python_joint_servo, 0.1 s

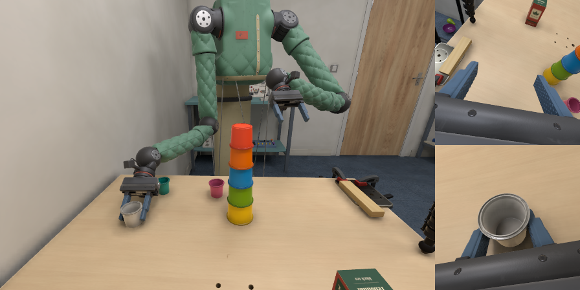R joints 8 -3 38 91 23 -42 145, 748 -592 25, 83 -23 -51, -27 -96 0, 51. L joints 34 26 -65 123 -6 -88 -116, 669 -30 262, 79 -7 -61, -9 -100 0, 86. Torso joints 831. Camera 1274 -456 426, -91 22 -35, 24 97 -2
right.servo_j([0.134, -0.045, 0.661, 1.581, 0.406, -0.726, 2.527])
right.gripper.move(0.051)
left.servo_j([0.589, 0.445, -1.131, 2.141, -0.100, -1.539, -2.029])
left.gripper.move(0.086)
torso.move(0.831)

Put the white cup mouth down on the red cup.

right.servo_j([0.137, -0.049, 0.663, 1.610, 0.397, -0.750, 2.531])
right.gripper.move(0.049)
